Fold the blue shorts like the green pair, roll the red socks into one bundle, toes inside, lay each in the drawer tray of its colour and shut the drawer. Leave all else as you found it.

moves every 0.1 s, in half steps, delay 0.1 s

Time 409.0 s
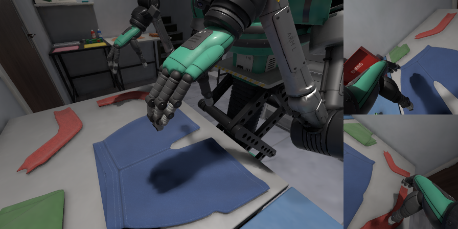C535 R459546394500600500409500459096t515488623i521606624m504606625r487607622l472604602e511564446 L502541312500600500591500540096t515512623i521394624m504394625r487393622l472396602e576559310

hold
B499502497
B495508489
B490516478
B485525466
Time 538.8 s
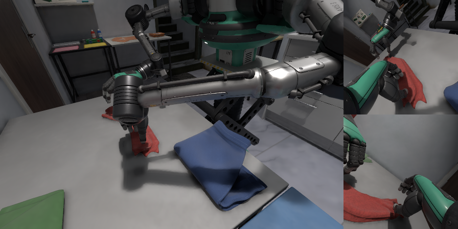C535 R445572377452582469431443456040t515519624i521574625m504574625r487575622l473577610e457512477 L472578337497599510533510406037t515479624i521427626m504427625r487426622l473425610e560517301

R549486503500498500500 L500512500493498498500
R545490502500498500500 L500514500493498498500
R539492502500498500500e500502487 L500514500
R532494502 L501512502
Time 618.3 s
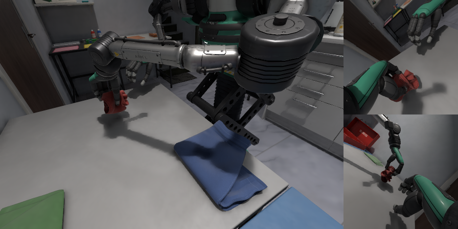C535 R460567411463582456448443437041t515519624i521574625m504574625r487575622l473577610e481505525 L446566370496600506561507421020t515472625i521437626m503438626r488443622l472443609e536519313

R490498516499504503500 L503492501500498500500
R483500525497508503500 L504484501
R474502530496512506500 L507480502498496501500
R468504538494516506500 L511476503498496501500
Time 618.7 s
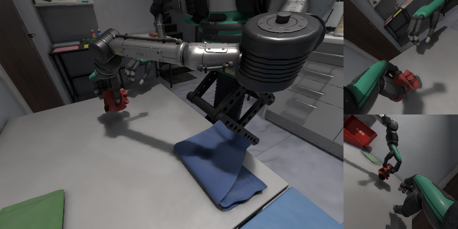C535 R456567415459580456446440441041t515519624i521574625m504574625r487575622l473577610e484505527 L446563371496600505562507422020t515472625i521437626m503438626r488443622l472443609e537518312

R464504543494516508500 L511474503500496500500
R460504547494516508500 L511470503500496500500
R460502545492518509500 L511470503500496500500
R460504545492518509500 L511472503500496500500
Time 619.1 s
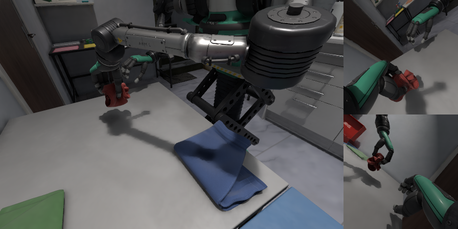C535 R448568424450576458443435450041t515519624i521574625m504574625r487575622l473577610e488504530 L449558371495600505564507424020t515472625i521437626m503438626r488443622l472443609e539516310

R462504544494518508500 L511472503500494500500
R460504547494518508500 L511472503500494500500
R460502545494518508500 L511470503500496500500
R465502541494516506500 L509474501502496499500
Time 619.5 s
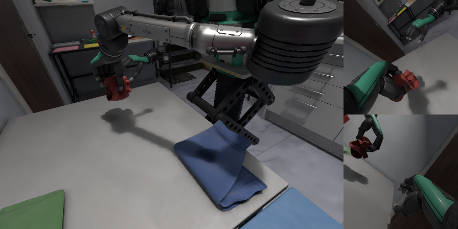C535 R441568433442571461441430459041t515519624i521574625m504574625r487575622l473577610e490503531 L451553372495600504567507426020t515472625i521437626m503438626r488443622l472443609e540514309

R471504535496514506500 L507478502
R479502526496510506500 L507484502499496498500
R483502518497508505500 L505488503
R490500509 L503492501
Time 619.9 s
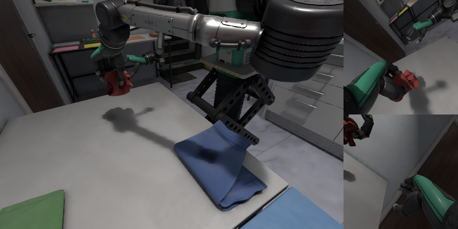C535 R435569439436567464441426467041t515519624i521574625m504574625r487575622l473577610e491503532 L452549372496600505569506428020t515472625i521437626m503438626r488443622l472443609e541513308

hold
hold
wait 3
B498502501
B495506501
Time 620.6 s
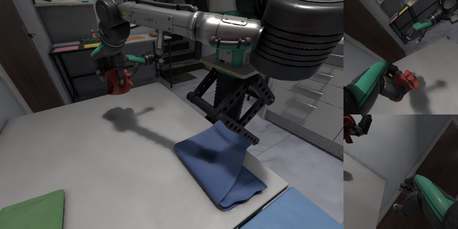C535 R434569440435567465441426468041t515519624i521574625m504574625r487575622l473577610e491503532 L452548372496600504569506428020t515472625i521437626m503438626r488443622l472443609e540512308

L502500499501500502500 B490511501
L506498498 B486516501
B482521501
B479525501
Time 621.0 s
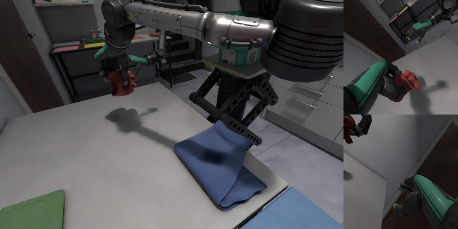C535 R440569437435567464441426468041t515519624i521574625m504574625r487575622l473577610e498503528 L459549369495600504569506428020t515472625i521437626m503438626r488443622l472443609e549512305

B475529501
B471532502
B468536502
B466539503
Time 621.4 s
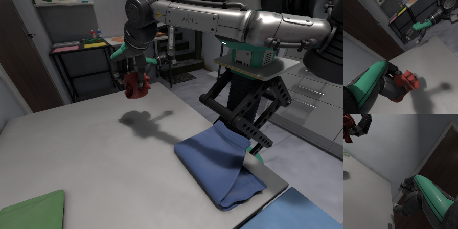C535 R452569431435567464441426467041t515519624i521574625m504574625r487575622l473577610e509503523 L471549364495600505569506428020t515472625i521437626m503438626r488443622l472443609e560512300

B464542503
B462544503
B460546502
B459547502
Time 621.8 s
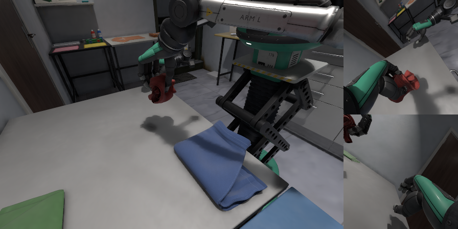C535 R473569422435567464442426467041t515519624i521574625m504574625r487575622l473577610e528503515 L492549354495600505570507429020t515472625i521437626m503438626r488443622l472443609e581512291

B459547503
B459547503
B459547503
B459546503
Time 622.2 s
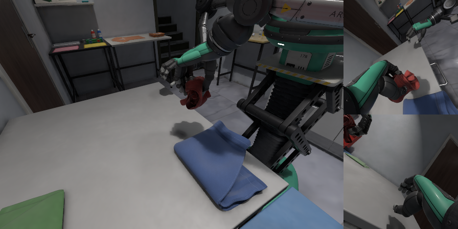C535 R499569410436567463442426466041t515519624i521574625m504574625r487575622l473577610e556503502 L519549343495600505570507429020t515472625i521437626m503438626r488443622l472443609e612512279

B460545503
B462543502
B465541502
B467538502
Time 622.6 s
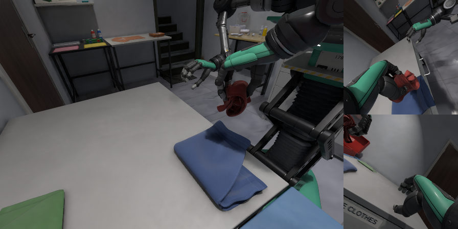C535 R522569401436567463442426466041t515519624i521574625m504574625r487575622l473577610e577503493 L542548334495600505571507430020t515472625i521437626m503438626r488443622l472443609e634512271

B470535502
B473531502
B476528502
B479523501
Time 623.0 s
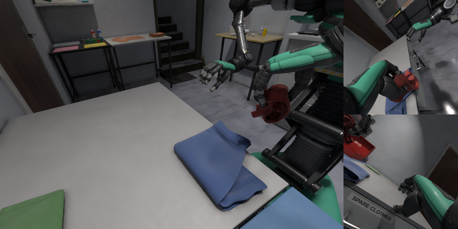C535 R538569393436567462443426466041t515519624i521574625m504574625r487575622l473577610e593503486 L559548326495600505571507430020t515472625i521437626m503438626r488443622l472443609e651512265

B483519501
B488514501
B492510501
hold
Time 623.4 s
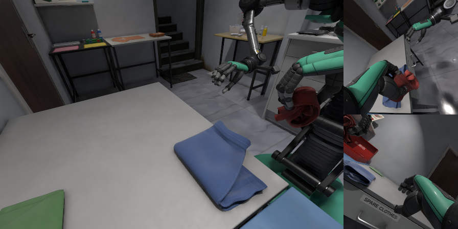C535 R548569390436567462443426466041t515519624i521574625m504574625r487575622l473577610e600503483 L568548323495600504571507430020t515472625i521437626m503438626r488443622l472443609e659512262

hold
hold
hold
hold
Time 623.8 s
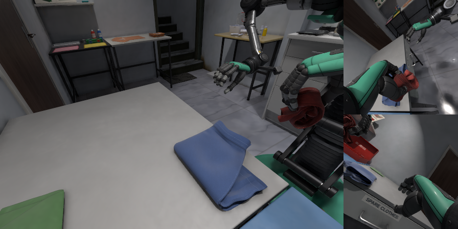C535 R548569389436567462443426466041t515519624i521574625m504574625r487575622l473577610e601503483 L569549322495600504571507430020t515472625i521437626m503438626r488443622l472443609e660512261

hold
hold
R500510500
R500522500499502503500
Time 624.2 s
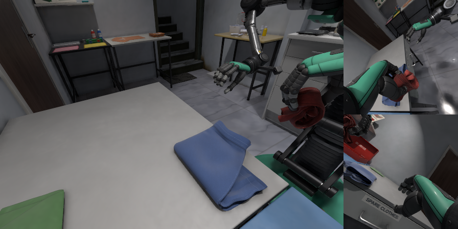C535 R548569389436567462443426465041t515519624i521574625m504574625r487575622l473577610e601503483 L569549322495600504571507430020t515472625i521437626m503438626r488443622l472443609e660512261

R500536500
R499546498499502503500
R497556497497502503500
R497564497497504505500
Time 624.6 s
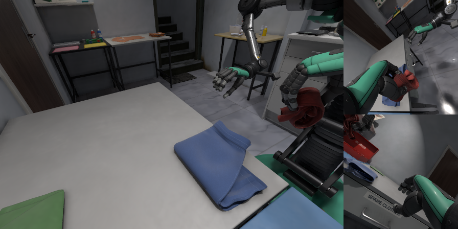C535 R548575389435566462443425467041t515519624i521574625m504574625r487575622l473577610e596507480 L569549322495600504571507430020t515472625i521437626m503438626r488443622l472443609e659512262

R495566497497504505500
R492566496499504503500
R487564492
R482562489501502502500
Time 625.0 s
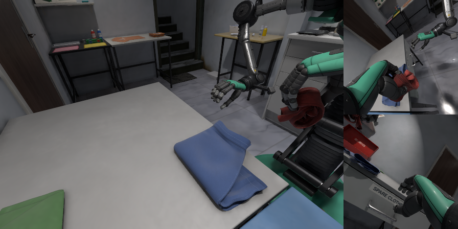C535 R546588389432563462445422470041t515519624i521574625m504574625r487575622l473577610e589515471 L569549322495600504571507430020t515472625i521437626m503438625r488443622l472443609e659512262

R477560487501502502500
R472560486
R470554487500502500500
R473544488
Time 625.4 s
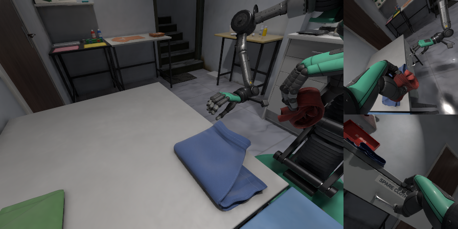C535 R542601386431562463446422470041t515519624i521574625m504574625r487575622l473577610e585523462 L569549322495600504571507430020t515472625i521437626m503438625r488443622l472443609e659512262

R478532490500502500500
R485522492500502500500
R492510494
R497504499
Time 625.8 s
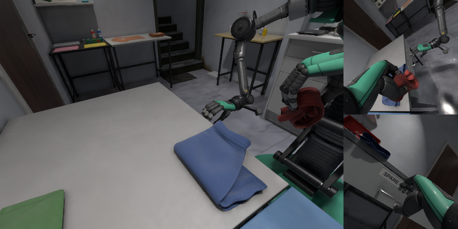C535 R537609384430562463446421471041t515519624i521574625m504574625r487575622l473577610e584529456 L569549322495600504571507430020t515472625i521437626m503438625r488443622l472443609e659512262

hold
hold
R500498500
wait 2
R500498500
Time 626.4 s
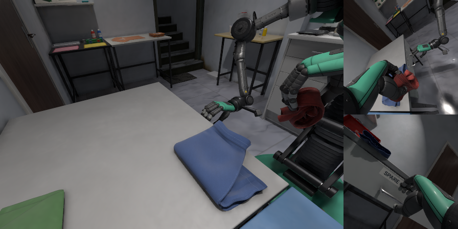C535 R537609384430562463445421471041t515519624i521574625m504574625r487575622l473577610e584529456 L569549322495600504571507430020t515472625i521437626m503438625r488443622l472443609e659512262

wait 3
R490508495
R482516491
R477520488
R479520488
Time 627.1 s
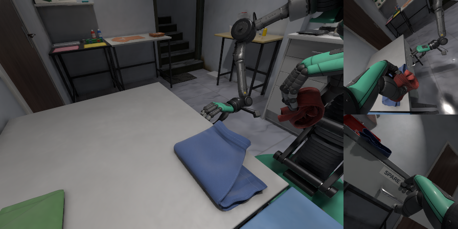C535 R535610383430562463446421471041t515519624i521574625m504574625r487575622l473577610e584530454 L569549322495600504571507430020t515472625i521437626m503438625r488443622l472443609e660512262

R477520488
R479518488
R485512492
hold
